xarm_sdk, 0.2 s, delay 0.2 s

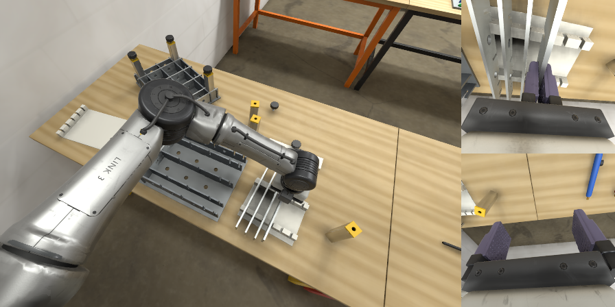R 480 -450 310, 0 0 -100, 0 -100 0, 94. L 470 -51 101, 1 0 -100, -12 -99 0, 5. Base. Head 23 60. Camera 221 26 703, 46 19 -87, 39 -92 0
right.set_servo_cartesian([480.4, -450.5, 310.4, 179.9, 0.0, 0.1])
right.set_gripper_position(850)
left.set_servo_cartesian([470.5, -51.4, 101.0, 179.9, -0.5, -6.9])
left.set_gripper_position(45)
base.move(0.0, 0.0, 0.0)
head.move(23.0, 60.2)

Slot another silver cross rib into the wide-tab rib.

right.set_servo_cartesian([480.2, -449.8, 310.2, 180.0, 0.0, 0.1])
left.set_servo_cartesian([476.1, 32.7, 120.4, 180.1, 0.2, -5.8])
left.set_gripper_position(0)
